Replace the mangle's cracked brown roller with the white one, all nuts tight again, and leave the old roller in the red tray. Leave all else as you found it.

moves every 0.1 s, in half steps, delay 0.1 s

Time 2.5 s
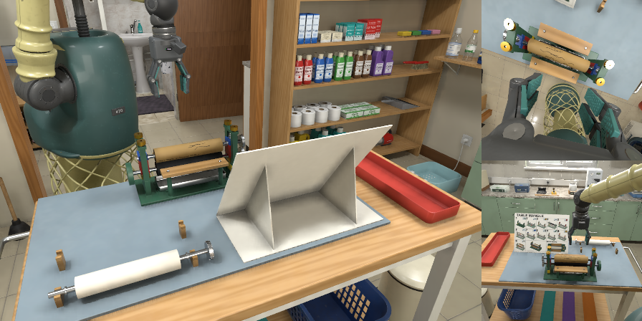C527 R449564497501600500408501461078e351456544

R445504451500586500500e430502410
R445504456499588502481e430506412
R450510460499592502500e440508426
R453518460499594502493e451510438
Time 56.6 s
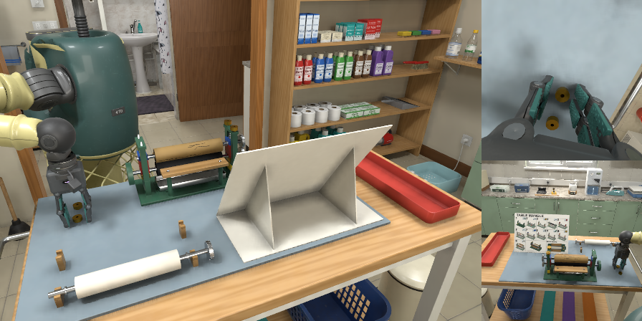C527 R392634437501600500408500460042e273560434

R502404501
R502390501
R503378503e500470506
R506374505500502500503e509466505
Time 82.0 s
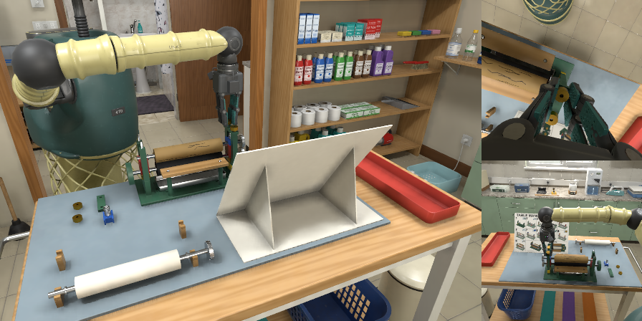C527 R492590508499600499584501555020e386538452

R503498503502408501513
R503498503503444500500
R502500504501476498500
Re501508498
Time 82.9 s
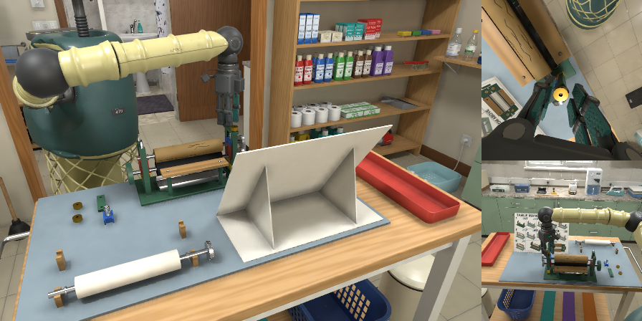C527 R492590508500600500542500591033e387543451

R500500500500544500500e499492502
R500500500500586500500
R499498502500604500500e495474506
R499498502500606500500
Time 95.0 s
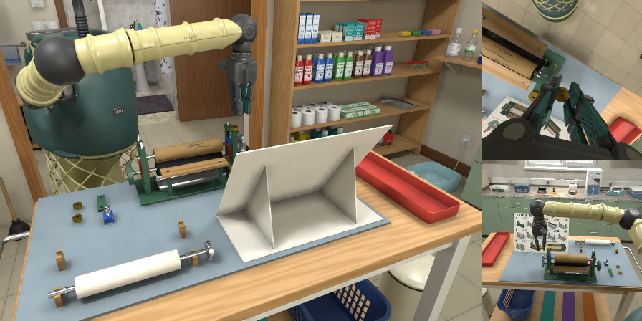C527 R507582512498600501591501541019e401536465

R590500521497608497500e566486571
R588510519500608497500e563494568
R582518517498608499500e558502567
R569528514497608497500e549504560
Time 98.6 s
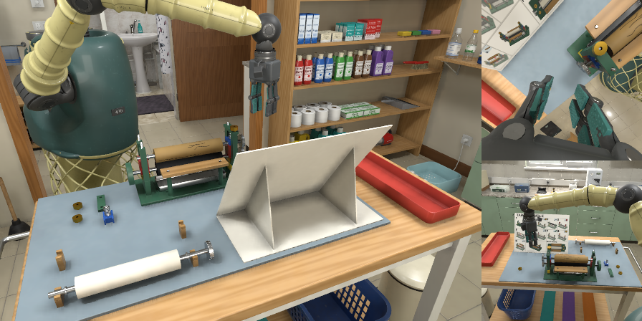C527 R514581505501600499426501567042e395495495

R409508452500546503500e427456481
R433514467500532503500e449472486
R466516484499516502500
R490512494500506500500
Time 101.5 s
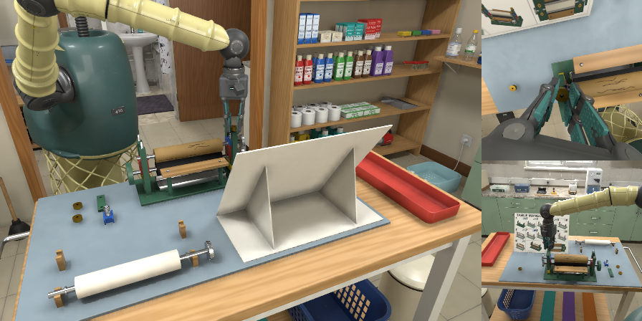C527 R497590496501600499401501486020e383504473

R502502504503384503500e499552455
R502502504503386503500
R502502504503388500500e500546463
R502502504503390500500e500546466
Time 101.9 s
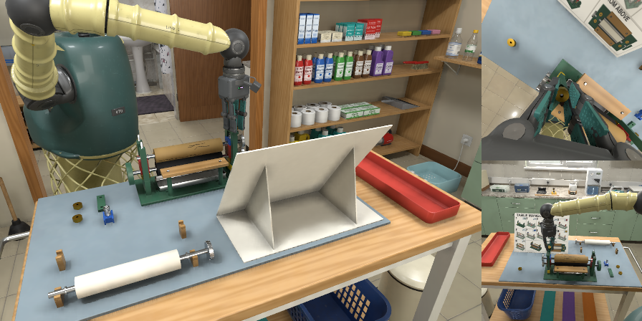C527 R497590496500600499437500423020e383511466

R502502504503390500500e503546469
R502502504502388501500
R502502504502390501500e505544475
R502500504503390500500
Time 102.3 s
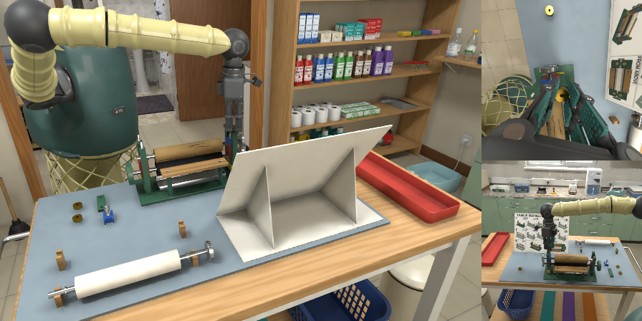C527 R497590496500600500513500401020e383519461

R502500504504390501500e507542480
R502500504502390501500
R502500504502392501500e507536485
R502500504502394501500
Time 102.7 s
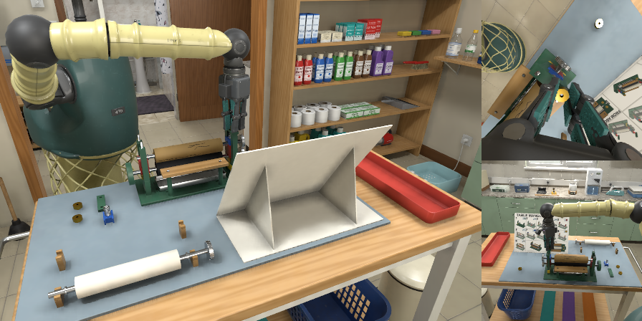C527 R497590496500600500586500449020e384529456

R502500504503394500500e506534487
R502500504503394500500
R502500504502394501500e508530491
R502500504502392501500e509534489
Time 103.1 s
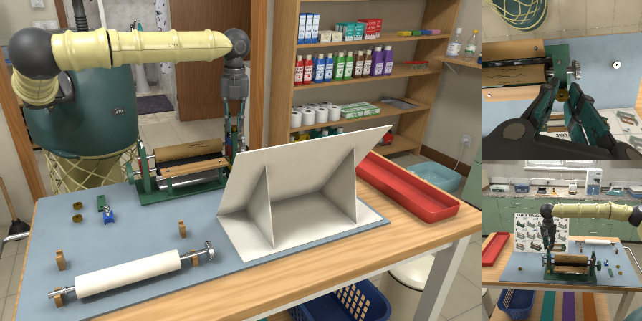C527 R497590496500600500599500514020e385533454

R502500504502394501500
R502500504502398501514e508526494
R502500504502426501513
R503500503502464501500
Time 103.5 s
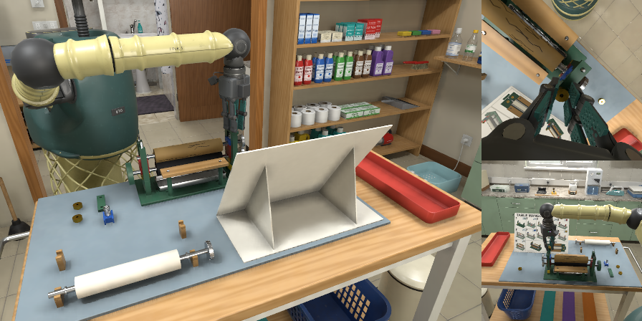C527 R497590496499600499555501584030e386540452

R502500501500488500500
hold
hold
hold
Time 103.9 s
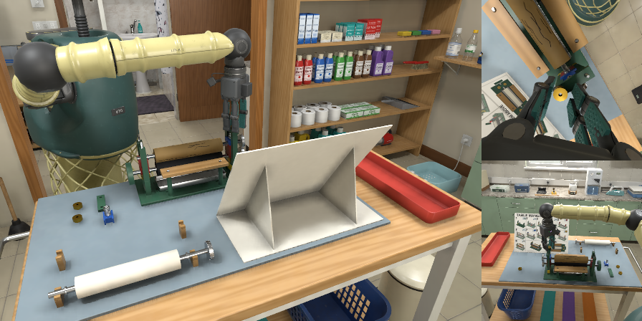C527 R498590496499600499547501588033e387540452

hold
R499500502500544500500e499494502
R499500502500588500500
R500500500500604500500e492476506
R502498501498604499500e495480506
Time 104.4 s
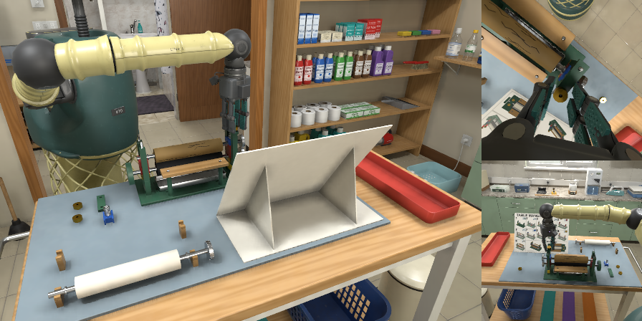C527 R497590496499600500584501555033e386537453

R500500500498604499500
R500498500498604499500e497472510
R499498502500606500500
R499500502500604500500e494472510
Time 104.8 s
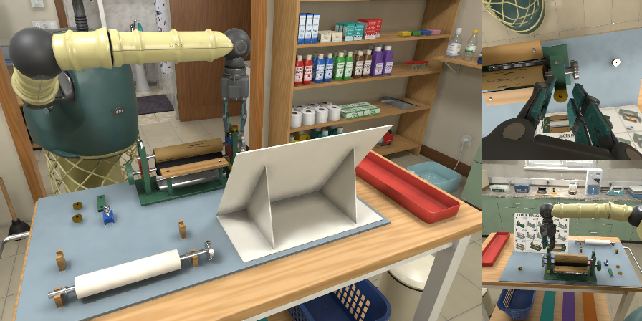C527 R497590496499600501598501480033e385531455

R500498500500604500500
R500500500498606499500e494470513
R500498500498610499500
R500500500500608500500e494468516
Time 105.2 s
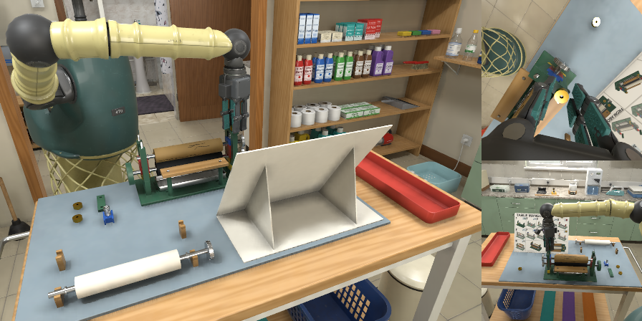C527 R497591496500600501554501416033e384524458

R500498500500608500500e496466517
R500500503498610499500e496464520
R499498502498610499500
R500498500500608500500e497462526
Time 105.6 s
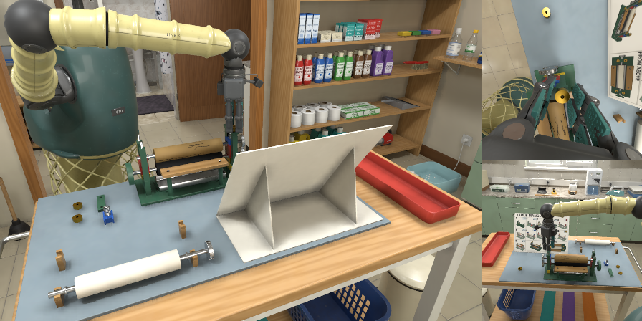C527 R497590496501600500477501403033e383516462

R500498500500610500500e498462527
R500500500500610500500
R500498500498610499500e500458534
R499498502498610499500
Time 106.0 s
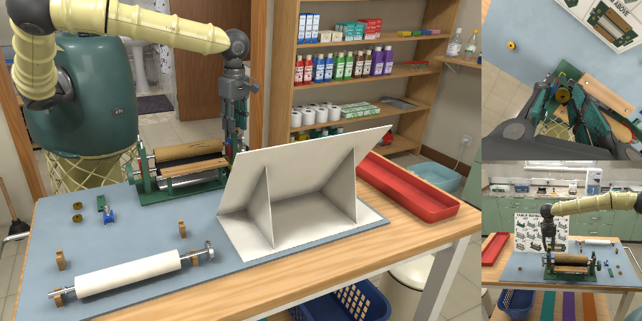C527 R498590496501600500413501451033e383507469

R499500502500610500500e505458541
R500498500500612500500e505458544
R500498500498612499500e507458548
R498498499497614500485
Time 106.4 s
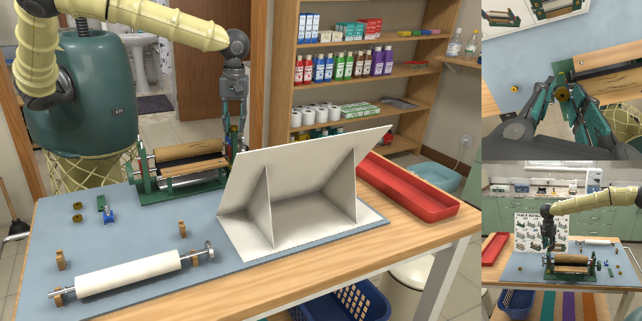C527 R498590496501600500402501521033e383501476

R500498500500588500500e507468545
R502498501500544500500
R500500500500484500500
R500500500500428500500e494528461
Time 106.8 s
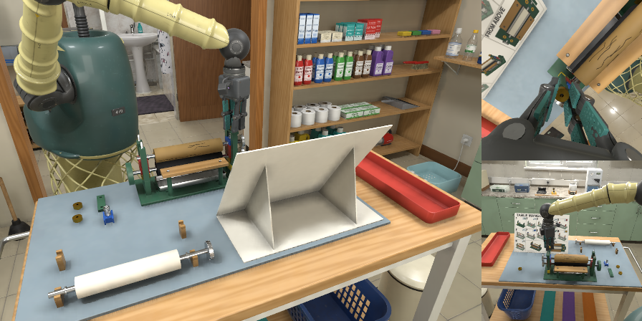C527 R497590496500600499421501561021e384494484

R502500501500394500497
R502500501503384500500e492546444
R502500501502384501500e495550444
R502500501502384501500
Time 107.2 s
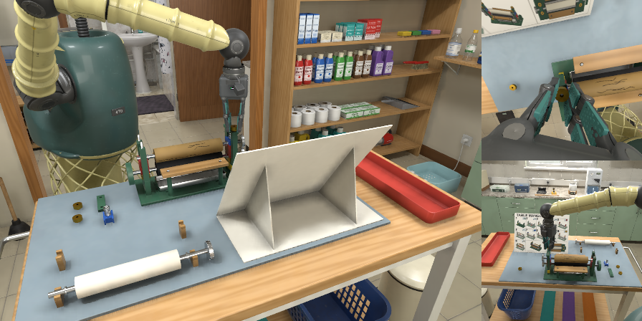C527 R497590496500600499401500485020e383503473

R502500501503384500500e496548455
R503500503503386500500e496550458
R503500503503388500500e500548463
R502500504503390500500e500546466
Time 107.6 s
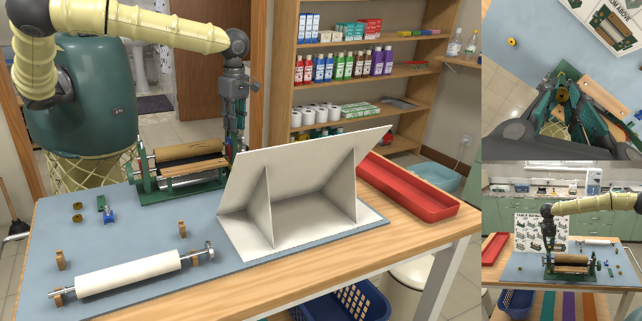C527 R497590496500600500445500417020e383513465

R502500504501388498500
R502500504501388498500e502542473
R502500504503390500500
R502500504502388501500e505544475
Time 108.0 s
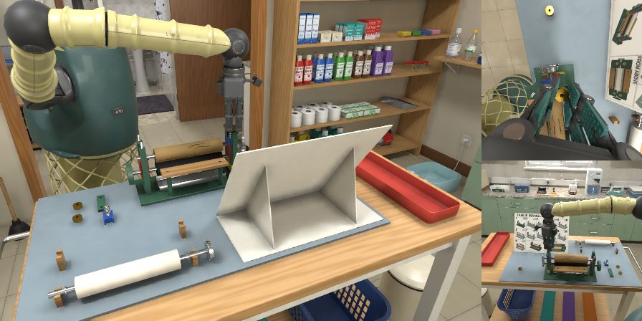C527 R497590496500600500523500403020e383521460

R502500504502390501500
R502500504503390500500e505540481
R502500504503392500500
R502500504503392500500e506536484
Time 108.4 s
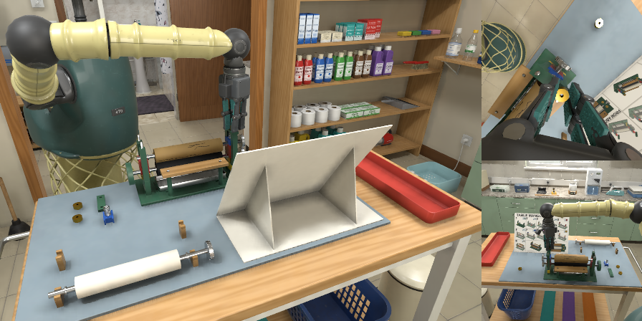C527 R497590496500600500580500441020e384527457

R502500504503394500500
R502500504503394500500e506534487
R502500504502392501500e506532490
R502500504502394501500e508532491
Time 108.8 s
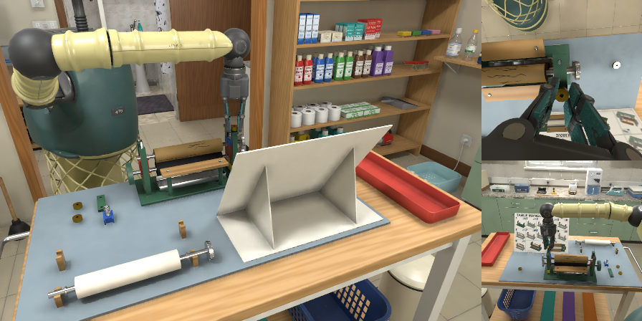C527 R497590496499600500599501514020e385533454

R502500504502394501500
R502500504503394500500e505528491
R502500504503408500513
R502500504501444498500
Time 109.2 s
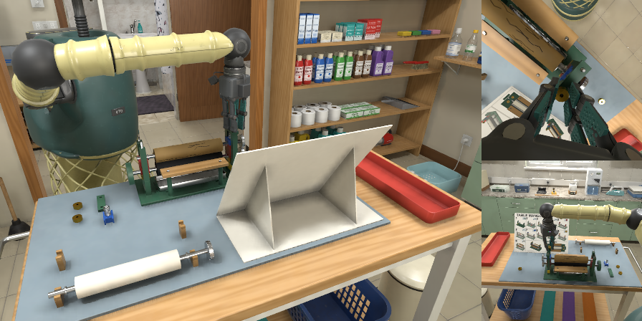C527 R497590496499600500561501579020e386539452

R502500504500478500500
hold
hold
hold
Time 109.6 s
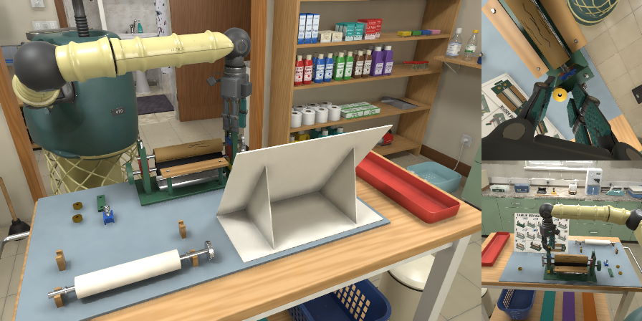C527 R497590496499600499547501588033e387540452

R500500500
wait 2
R500500500500542500500e500500500
R500500500500586500500
R500500500498602499500e495478506
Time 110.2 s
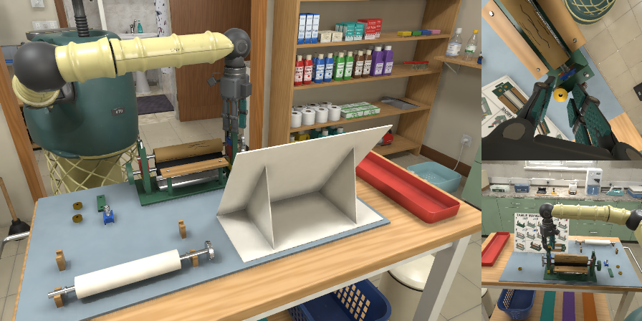C527 R497590496499600500557501582033e387540452

R500498503498604499500
R500498503500604500500e495474509
R500498500500604500500e496478507
R500500500498606499500
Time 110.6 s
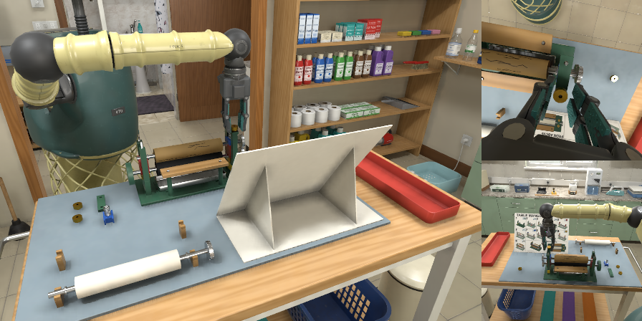C527 R498590496499600501600501509033e385533454

R500500500498604499500e494472510
R499496502500604500500
R500500500500606500500e495472512
R500498500498608499500
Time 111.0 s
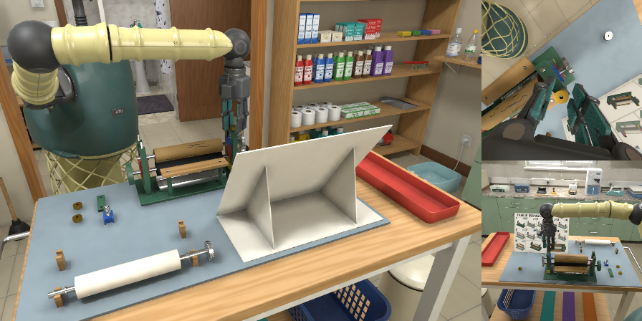C527 R497590496500600501577501436033e384527457

R499500502498608499500e494466516
R499498502500608500500
R500500500500608500500e497468519
R501498498498610499500
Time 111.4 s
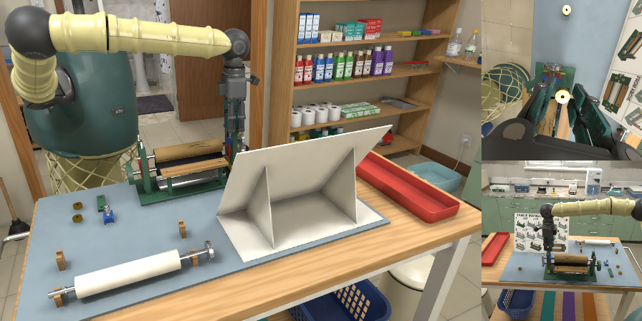C527 R497590496500600501507501400033e383519461

R500498500498610499500e498462524
R499498502500608500500
R499500502500610500500e498462530
R500500500498610499500
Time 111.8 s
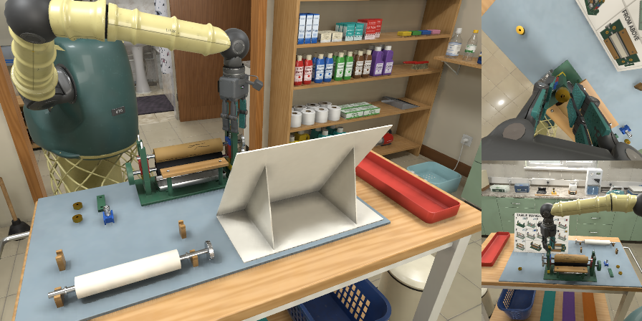C527 R497590496501600500440501420033e383512465

R500498500498608499500e502460535
R499496502500610500500
R500500500500614500500e505458544
R500500500498614499500
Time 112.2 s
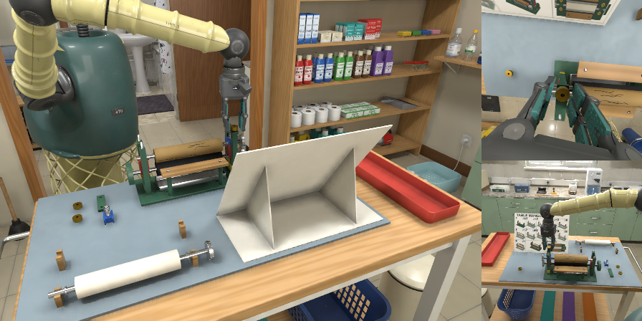C527 R497590496501600500400501500033e383501476

R500498500498612499485e507458550
R500496500500588500500
R498500499500546500500
R500500500500484500500e499506492
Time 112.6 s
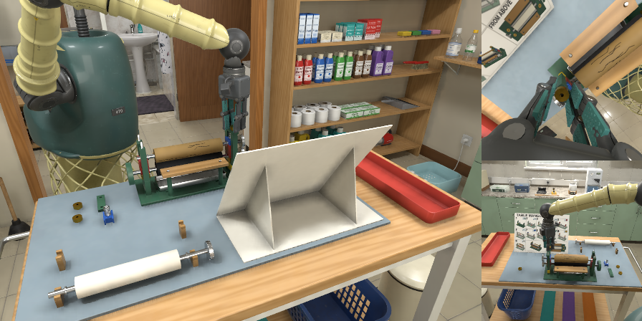C527 R497590496500600499422501562021e384495483

R502500501500426500500e494530461
R502500501500394500497e493542447
R502500501502384501500
R502500501502384501500e496548449
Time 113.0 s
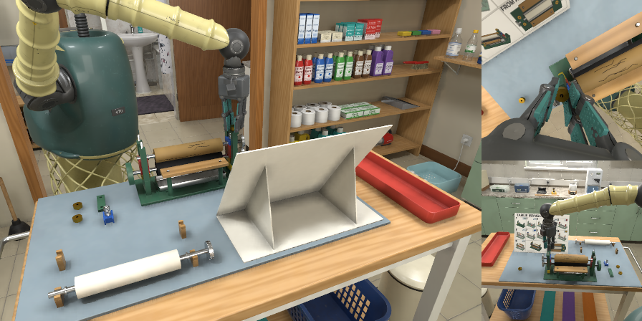C527 R497590496501600499402501517020e383501475

R502500501503384500500
R502500501503388500500e496548455
R503500503503388500500
R503500503501388498500e500546463
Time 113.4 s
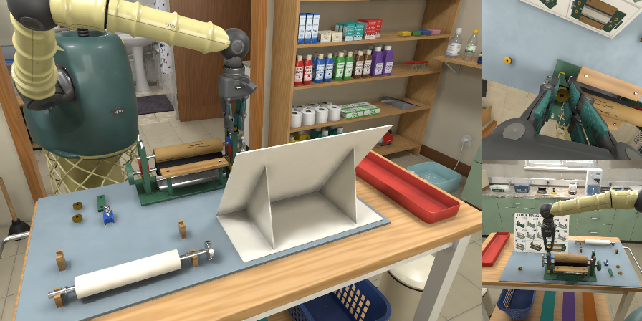C527 R497590496500600500421500439020e383511466

R502500504501388498500
R502500504502388501500e502546470
R502500504502388501500
R502500504503388500500e503544474
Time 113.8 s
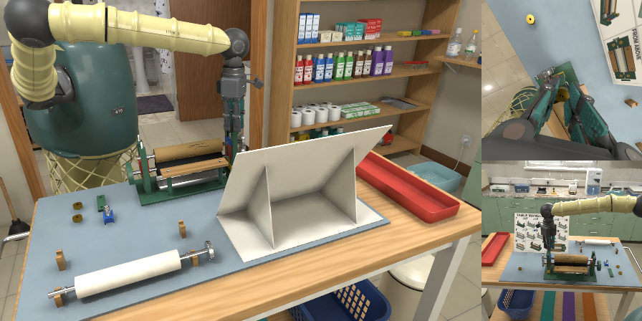C527 R497590496500600500480500402020e383517462

R502500504503388500500
R502500504503388500500e505542478
R502500504503390500500
R502500504503392500500e504538483
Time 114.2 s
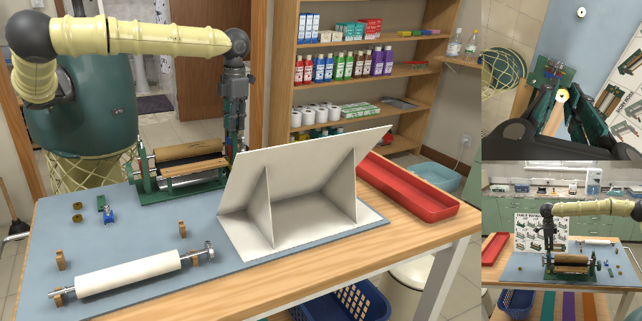C527 R497590496500600500565500424020e384527457

R502500504503392500500e506538484
R502500504503392500500e504534485
R502500504503392500500e507532488
R502500504502394501500e506532490
